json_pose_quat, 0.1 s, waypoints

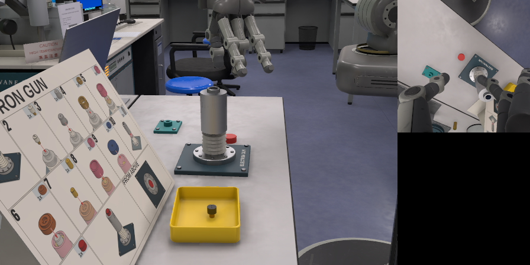R 388 384 193, 0 0 -100, -67 74 0, 63, tips 0 -45 176, 30 123 158, 0 42 178, -30 123 159. Camera 109 1430 427, 30 -89 -34, -95 -31 -2
{"arm": {"position": [0.388, 0.384, 0.193], "rotation": [0.001, -0.359, 0.933, -0.001], "gripper": 0.063, "thumb": [0.000, -0.045, 0.176], "index": [0.030, 0.123, 0.158], "middle": [0.000, 0.042, 0.178], "ring": [-0.030, 0.123, 0.159]}}

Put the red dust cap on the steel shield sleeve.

{"arm": {"position": [0.388, 0.367, 0.129], "rotation": [0.000, -0.616, 0.788, 0.000], "gripper": 0.065, "index": [0.030, 0.125, 0.157], "ring": [-0.030, 0.125, 0.156]}}
